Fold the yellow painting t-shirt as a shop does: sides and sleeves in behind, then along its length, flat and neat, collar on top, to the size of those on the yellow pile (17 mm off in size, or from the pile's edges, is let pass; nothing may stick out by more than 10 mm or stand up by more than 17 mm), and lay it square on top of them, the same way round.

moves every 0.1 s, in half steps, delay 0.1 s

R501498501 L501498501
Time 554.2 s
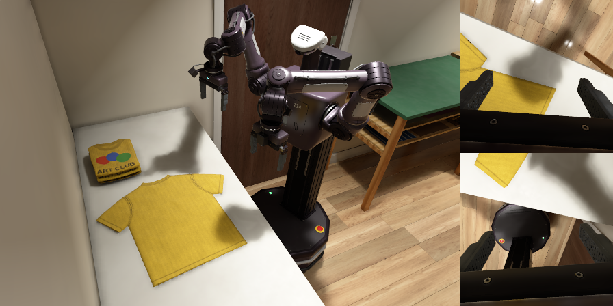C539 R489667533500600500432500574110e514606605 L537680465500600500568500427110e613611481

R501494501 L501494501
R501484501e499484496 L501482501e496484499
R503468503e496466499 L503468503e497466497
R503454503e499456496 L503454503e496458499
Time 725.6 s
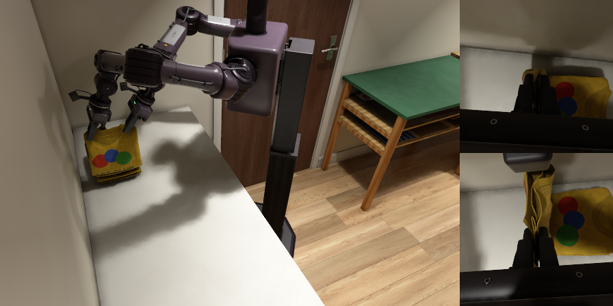C539 R408683506447580471456504590007e462608596 L379683492462590478456504590007e449593453

R496512518494500497500 L496512518494500497500
R494512517496500499500 L496512516496502499500
R494510514496500499500 L496510516496502499500
R497510514496500499500e502504518 L497510514496500499500
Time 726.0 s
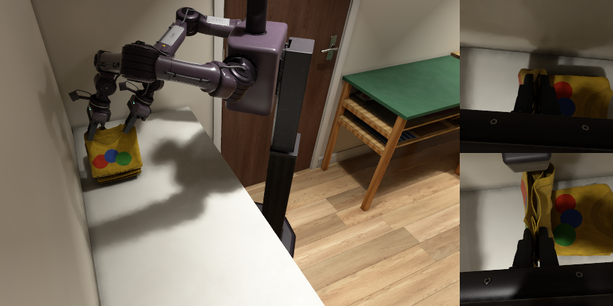C539 R406686509448580469456507590007e461610601 L378686495464590475457507590007e445594459

R499508516496500499500 L496508516496500499500
R497506517496500499500 L497508517
R496508516 L496506516497500500500
R494508514499502499500 L497504514497500500500
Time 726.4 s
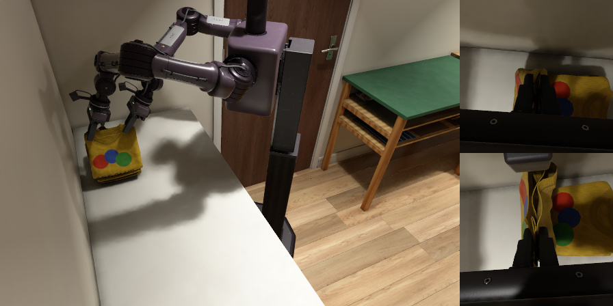C539 R405688512449579466456510589007e462611605 L376688498464589473456510589007e442595465

R497504511497502500500 L497504511497500500500
R497502511497500500500 L499504510
R499504513 L499502510499500499500
R499504510499500499500 L499502510
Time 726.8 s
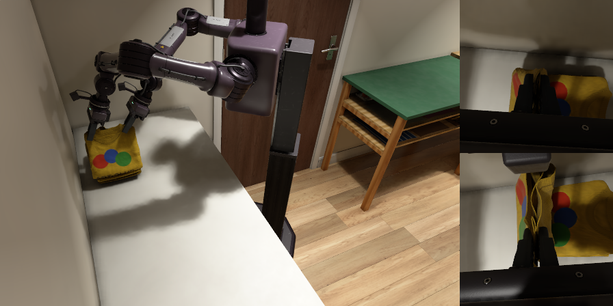C539 R404690515450579465456511589007e462612607 L375689501465589471456512589007e441596468

hold
R503498503
hold
hold
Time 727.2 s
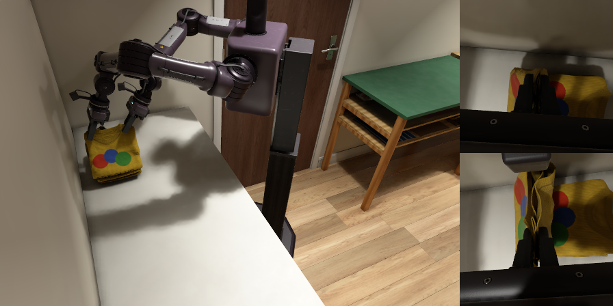C539 R404690515450579465456512589007e462613608 L375690501465589471456512589007e441596469

L503498503
hold
hold
R501498504
